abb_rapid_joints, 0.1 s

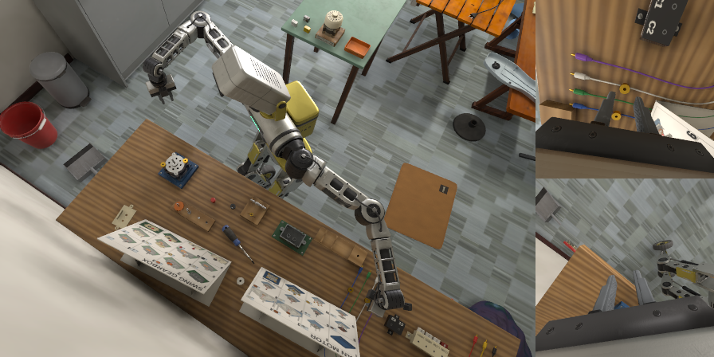R joints 131 82 -127 114 -84 92 125, 358 -386 162, 0 0 -100, -100 7 0, 30. L joints 99 120 -102 51 -91 84 -126, 10 763 66, 0 0 -100, 85 53 0, 33. Torso joints 428. Base. Camera 407 579 1394, -20 -31 -93, -88 48 3
T_ROB_R: MoveAbsJ [131.2,82.3,-126.7,114.3,-83.6,91.6,124.6], vmax, fine, tool0;
T_ROB_R: g_MoveTo 30.0;
T_ROB_L: MoveAbsJ [99.0,119.8,-102.3,51.2,-90.6,83.9,-126.3], vmax, fine, tool0;
T_ROB_L: g_MoveTo 33.0;
Set_torso [428.0];
Set_base [0.0,0.0,0.0];

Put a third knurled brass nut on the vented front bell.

T_ROB_L: MoveAbsJ [101.9,119.0,-107.5,49.1,-89.7,81.0,-127.3], vmax, fine, tool0;
